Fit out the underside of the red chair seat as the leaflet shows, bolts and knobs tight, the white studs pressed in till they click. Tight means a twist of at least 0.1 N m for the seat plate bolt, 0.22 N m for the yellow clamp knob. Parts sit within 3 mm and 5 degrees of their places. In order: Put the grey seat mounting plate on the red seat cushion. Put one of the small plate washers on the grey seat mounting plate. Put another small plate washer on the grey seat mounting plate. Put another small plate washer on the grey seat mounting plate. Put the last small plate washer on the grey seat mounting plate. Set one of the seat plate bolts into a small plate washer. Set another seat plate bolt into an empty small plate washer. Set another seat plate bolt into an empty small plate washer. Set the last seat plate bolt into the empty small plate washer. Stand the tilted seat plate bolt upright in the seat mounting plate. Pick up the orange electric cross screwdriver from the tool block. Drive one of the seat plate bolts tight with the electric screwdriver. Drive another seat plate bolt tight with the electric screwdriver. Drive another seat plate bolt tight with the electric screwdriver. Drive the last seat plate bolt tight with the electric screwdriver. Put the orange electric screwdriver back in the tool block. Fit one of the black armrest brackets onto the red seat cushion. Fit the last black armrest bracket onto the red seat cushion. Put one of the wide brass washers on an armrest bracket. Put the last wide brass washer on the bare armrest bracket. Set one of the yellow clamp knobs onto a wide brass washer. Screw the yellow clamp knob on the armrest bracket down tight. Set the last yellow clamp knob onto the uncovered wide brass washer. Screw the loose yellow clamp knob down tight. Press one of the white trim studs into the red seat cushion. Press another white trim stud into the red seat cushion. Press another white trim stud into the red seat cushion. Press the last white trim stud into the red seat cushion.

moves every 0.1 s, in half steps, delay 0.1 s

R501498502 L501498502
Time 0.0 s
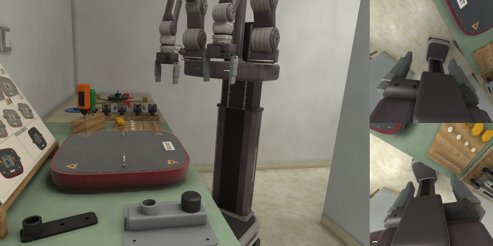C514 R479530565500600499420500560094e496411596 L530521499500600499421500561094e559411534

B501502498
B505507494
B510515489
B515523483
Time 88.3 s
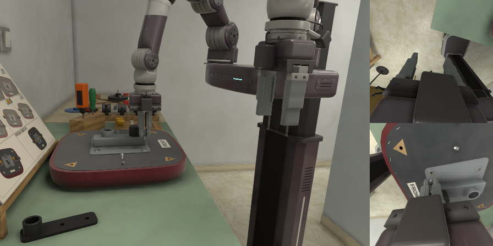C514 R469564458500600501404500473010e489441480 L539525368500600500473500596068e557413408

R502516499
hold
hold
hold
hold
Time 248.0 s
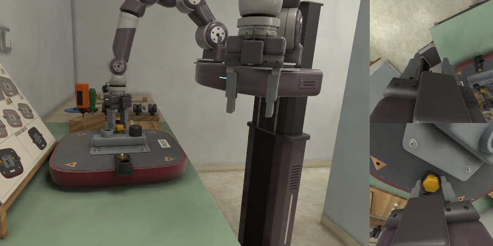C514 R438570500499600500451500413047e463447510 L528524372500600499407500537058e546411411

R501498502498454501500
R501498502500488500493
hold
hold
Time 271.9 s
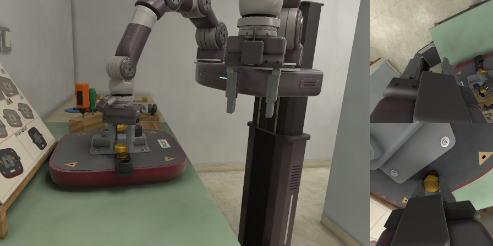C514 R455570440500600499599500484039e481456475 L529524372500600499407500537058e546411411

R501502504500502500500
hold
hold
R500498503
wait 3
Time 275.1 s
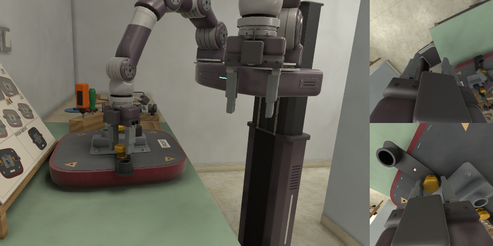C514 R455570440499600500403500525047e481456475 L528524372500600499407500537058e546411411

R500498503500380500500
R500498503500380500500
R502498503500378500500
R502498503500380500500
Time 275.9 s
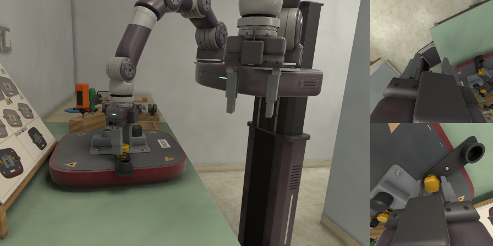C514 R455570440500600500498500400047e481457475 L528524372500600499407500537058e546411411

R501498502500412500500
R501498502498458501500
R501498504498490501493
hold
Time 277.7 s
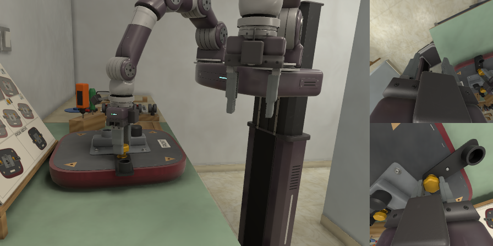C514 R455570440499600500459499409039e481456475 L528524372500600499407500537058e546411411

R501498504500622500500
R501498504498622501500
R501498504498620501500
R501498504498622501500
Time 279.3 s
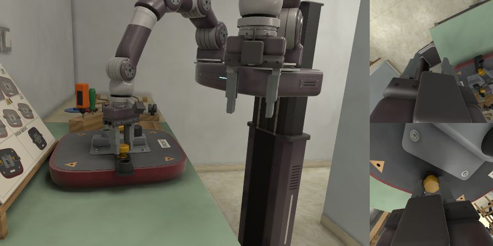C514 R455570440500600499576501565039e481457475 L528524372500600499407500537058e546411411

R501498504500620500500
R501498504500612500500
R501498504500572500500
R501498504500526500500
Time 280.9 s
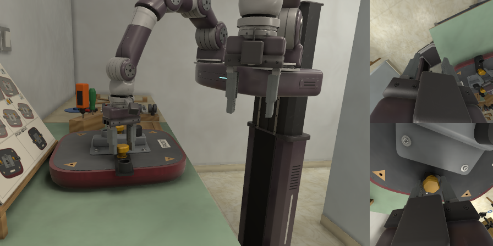C514 R455570440499600500556501583047e481457475 L528524372500600499407500537058e546411411

R500498503500380500500
R501498502500380500500
R501498502500382500500
R501498502500382500500
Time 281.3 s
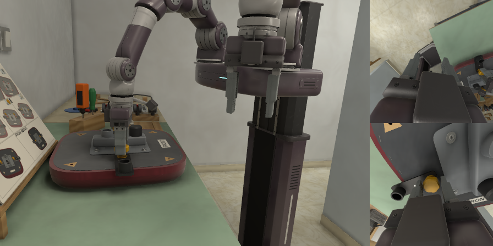C514 R455570440499600499481500598047e481457475 L528524372500600499407500537058e546411411

R500498503500380500500
R501498504500380500500
R502498503500380500500
R501498502500378500500
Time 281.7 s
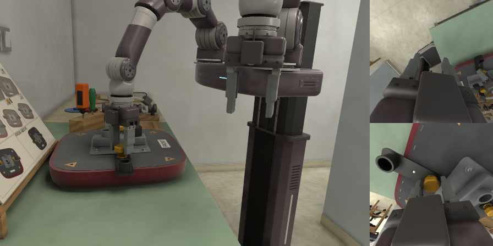C514 R455570440499600499412500548047e481457475 L528524372500600499407500537058e546411411

R501498502500380500500
R500498503500380500500
R500498503500380500500
R500498503500380500500
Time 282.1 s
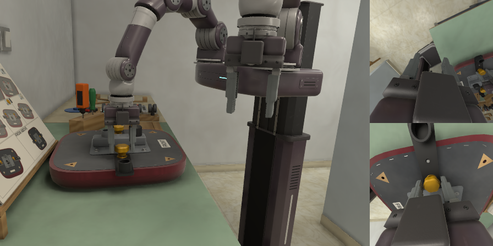C514 R455570440500600499408500460047e481457475 L528524372500600499407500537058e546411411

R501498502500380500500
R501498502498380501500
R501498502498380501500
R502498503500380500500
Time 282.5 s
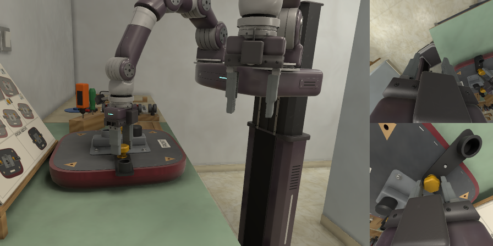C514 R455570440500600499484499401047e481457475 L528524372500600499407500537058e546411411

R502498503500388500493
R500498503500430500500
R500498503500474500493
hold
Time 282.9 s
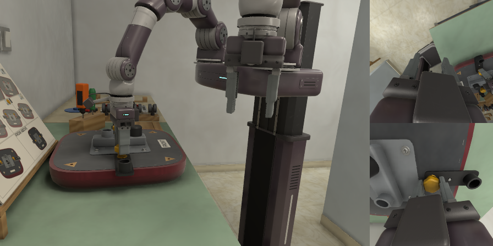C514 R455570440500600500546500411041e481457475 L528524372500600499407500537058e546411411

hold
hold
R500498503500550500493
R500498503498600501504
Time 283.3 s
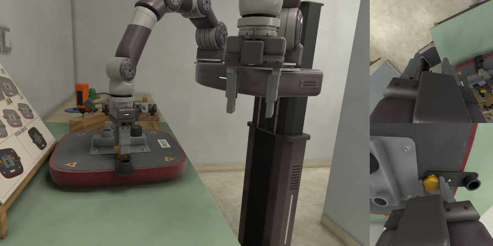C514 R455570440500600500535500406039e481457475 L528524372500600499407500537058e546411411

R500498503498618501500
R500498503500620500500
R500498503500620500500
R501498504498620501500
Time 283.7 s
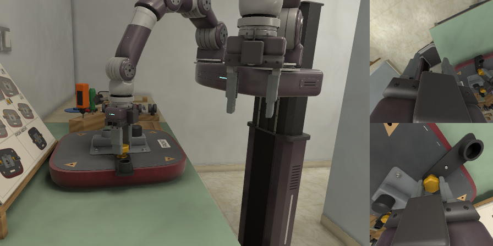C514 R455570440500600499449500414039e481457475 L529524372500600499407500537058e546411411

R501498504500622500500
R501498504500620500500
R501498504501618502500
R501498504501620502500
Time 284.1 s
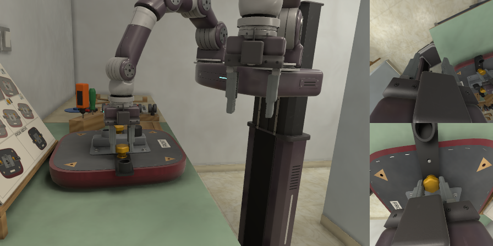C514 R455570440500600499403500476039e481457475 L528524372500600499407500537058e546411411

R501498504500620500500
R501498504500620500500
R501498504501618502500
R501498504500620500500
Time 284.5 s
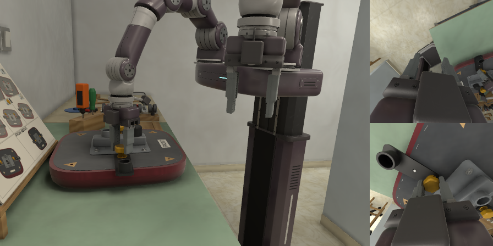C514 R455570440500600499427500569039e481457475 L528524372500600499407500537058e546411411

R501498504500620500500
R501498504500620500500
R501498504500618500500
R502498503500618500500
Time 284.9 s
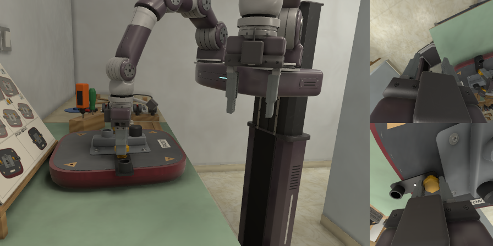C514 R455570440500600499497501600039e481457475 L528524372500600499407500537058e546411411

R502498503500620500500
R502498503500622500500
R502498503500620500500
R502498503500620500500
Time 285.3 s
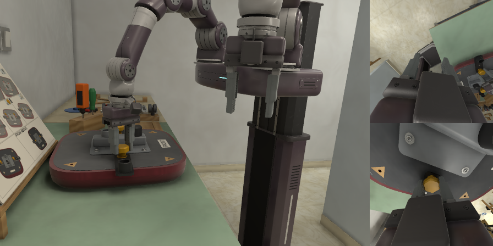C514 R455570440499600499576501565039e481457475 L528524372500600499407500537058e546411411

R502498503500620500500
R501498504500612500500
R501498504500570500500
R500498503500526500500
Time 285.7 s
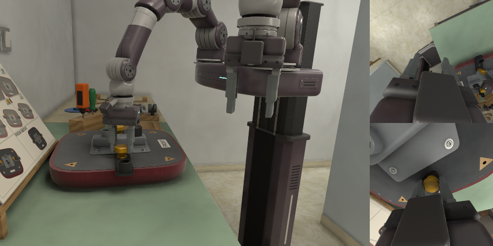C514 R455570440499600499599501485039e481457475 L528524372500600499407500537058e546411411

hold
hold
R501498502500500500510
R501498502500500500508
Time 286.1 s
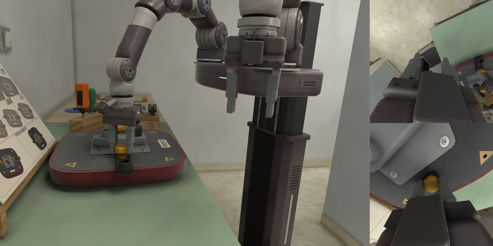C514 R455570440499600499599501483050e481457475 L529524372500600499407500537058e546411411

R500498503500492500500
R501498504500450500500
R502498503500406500500
R501498502500384500500
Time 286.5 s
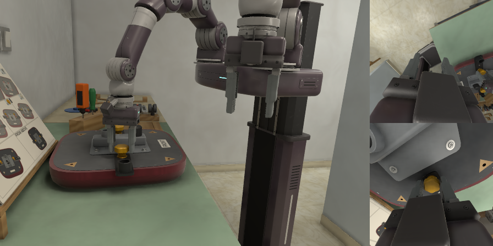C514 R455570440499600500598501519047e481457475 L528524372500600499407500537058e546411411

R501498502500380500500
R501498502500380500500
R501498502500380500500
R500498503500380500500
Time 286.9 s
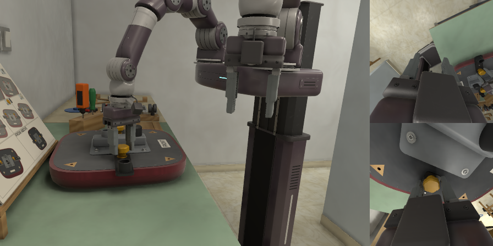C514 R455570440499600499546501589047e481457475 L528524372500600499407500537058e546411411

R500498503500382500500
R502498503500380500500
R502498503502380499500
R501498502502380499500
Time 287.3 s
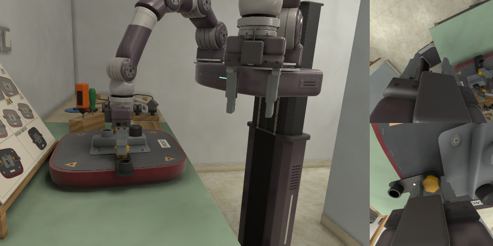C514 R455570440499600499471501596047e481457475 L528524372500600499407500537058e546411411

R500498503500380500500
R500498503500380500500
R501498502500380500500
R501498502500380500500
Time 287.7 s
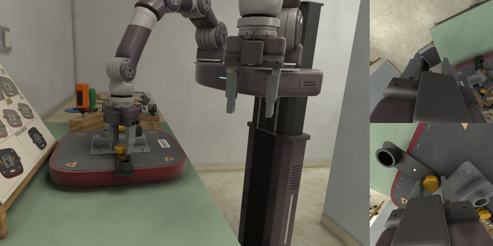C514 R455570440500600500403500526047e481457475 L528524372500600499407500537058e546411411

R501498502500380500500
R500498503500380500500
R500498503500380500500
R502498503500382500500
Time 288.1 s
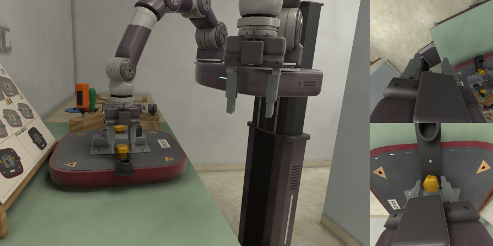C514 R455570440500600500419500441047e481457475 L528524372500600499407500537058e546411411

R502498503500380500500
R501498502500380500500
R500498503500382500500
R500498503500380500500
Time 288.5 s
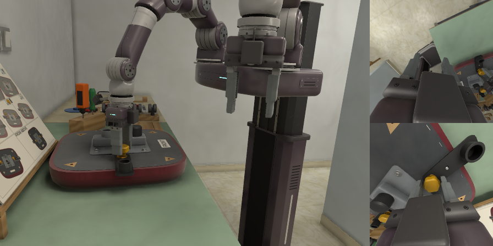C514 R455570440500600500484500401047e481457475 L528524372500600499407500537058e546411411

R501498502500388500493
R501498502500430500500
R501498502497474500493
hold
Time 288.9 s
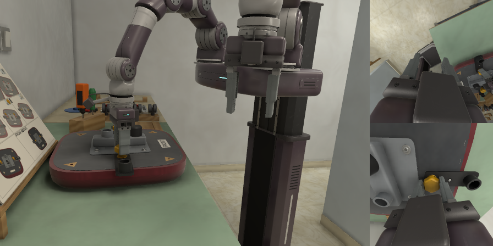C514 R455570440499600500547500412039e481457475 L528524372500600499407500537058e546411411

hold
R500498503500502500500
R500498503500502500493
R500498503500500500504
hold
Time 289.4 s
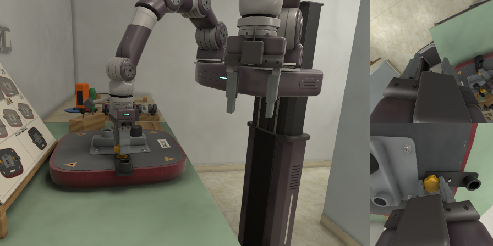C514 R455570440499600500547500412039e481457475 L529524372500600499407500537058e546411411

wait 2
R501498504500550500500
R501498504500600500500
R501498504500620500500
R500498503500620500500
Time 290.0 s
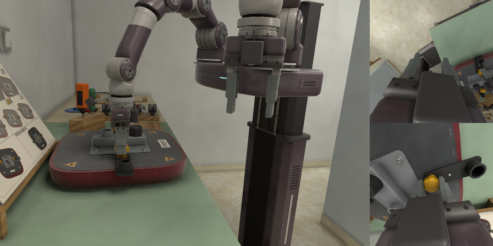C514 R455570440500600500503500400039e481457475 L528524372500600499407500537058e546411411

R500498503500622500500
R501498504500622500500
R501498504500620500500
R501498504500620500500
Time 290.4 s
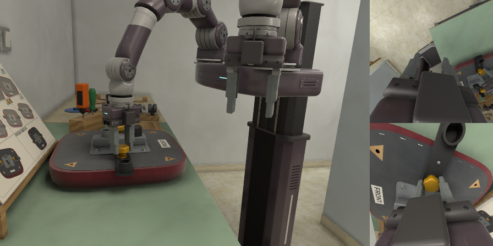C514 R455570440500600500423500436039e481457475 L528524372500600499407500537058e546411411

R501498504500620500500
R501498504500620500500
R501498504500620500500
R501498504500620500500
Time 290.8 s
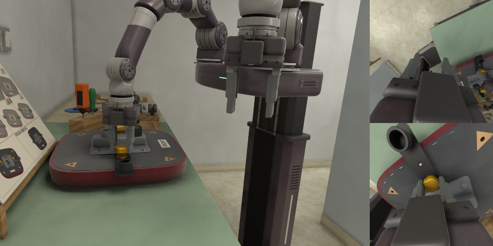C514 R455570440500600499402500520039e481457475 L528524372500600499407500537058e546411411

R501498504501620502500
R501498504501620502500
R501498504500620500500
R501498504500620500500
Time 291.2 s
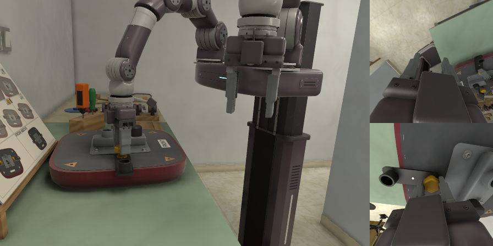C514 R455570440500600499454501589039e481457475 L528524372500600499407500537058e546411411

R501498504500620500500
R501498504500620500500
R501498504500622500500
R502498503500620500500
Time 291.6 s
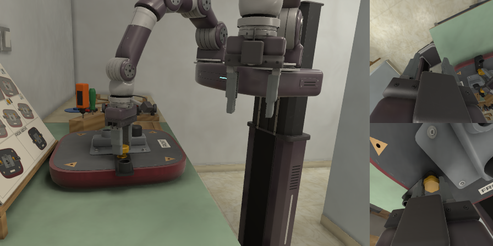C514 R455571440500600499541501591039e481457475 L528524372500600499407500537058e546411411

R502498503500620500500
R502498503500618500500
R501498504500618500500
R501498504500614500500
